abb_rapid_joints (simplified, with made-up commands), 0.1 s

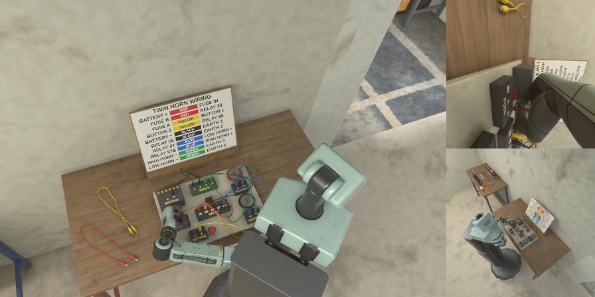R joints -116 10 90 -63 -99 19, 89 455 62, 75 -30 -60, 39 92 2, 0, tips 21 44 129, 25 66 132, 8 54 76, -14 52 67. Torso joints 690. Base. Camera -411 11 1574, 49 26 -83, 51 -86 3
MoveAbsJ [-116.2,10.2,89.6,-63.5,-99.1,18.8], v10, fine, tool0;
g_MoveTo 0.0;
Set_thumb [20.9,43.6,128.9];
Set_index [24.5,65.6,132.4];
Set_middle [8.3,53.8,75.9];
Set_ring [-14.3,51.5,66.8];
Set_torso [690.1];
Set_base [0.0,0.0,0.0];

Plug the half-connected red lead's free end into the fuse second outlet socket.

MoveAbsJ [-116.4,10.3,89.1,-63.2,-99.0,19.2], v20, fine, tool0;
g_MoveTo 0.2;
Set_thumb [26.2,66.3,115.7];
Set_index [30.6,41.3,113.2];
Set_middle [8.4,53.8,76.2];
Set_ring [-14.3,51.6,66.8];
Set_base [0.2,0.0,0.0];
